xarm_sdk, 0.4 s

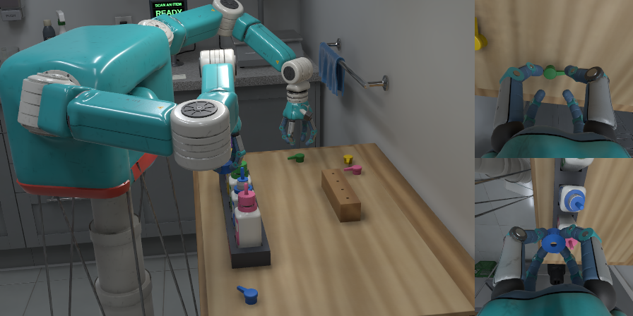R 308 -67 223, 1 0 -100, 90 -43 1, 29, tips 0 -22 122, 21 0 122, 0 21 122, -22 0 121. L 404 449 81, 0 0 -100, -32 -95 0, 48, tips 0 31 123, 31 0 123, 0 -31 123, -31 0 124. Base. Camera 609 -1228 730, -21 90 -38, 98 21 -5
right.set_servo_cartesian([307.8, -67.3, 223.1, 179.7, -0.2, 64.6])
right.set_gripper_position(199)
right.move_thumb(0.0, -21.8, 121.6)
right.move_index(21.2, 0.0, 121.8)
right.move_middle(0.0, 21.1, 121.5)
right.move_ring(-21.7, 0.0, 121.4)
left.set_servo_cartesian([403.6, 448.8, 81.4, 179.9, -0.3, -18.7])
left.set_gripper_position(322)
left.move_thumb(0.0, 30.6, 123.3)
left.move_index(30.8, 0.0, 122.9)
left.move_middle(0.0, -30.6, 123.3)
left.move_ring(-30.8, 0.0, 123.5)
base.move(0.0, 0.0, 0.0)

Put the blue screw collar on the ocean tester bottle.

right.set_servo_cartesian([320.9, -39.7, 231.0, 179.7, -0.1, 99.8])
right.set_gripper_position(100)
right.move_thumb(0.0, -8.3, 114.8)
right.move_index(-0.2, 0.0, 110.8)
right.move_middle(0.0, 0.7, 110.7)
right.move_ring(-1.1, 0.0, 110.7)
left.set_servo_cartesian([406.6, 460.8, 71.4, 179.9, -0.4, -17.8])
left.set_gripper_position(323)
left.move_index(30.9, 0.0, 122.8)
left.move_middle(0.0, -31.0, 123.4)
left.move_ring(-30.7, 0.0, 123.6)
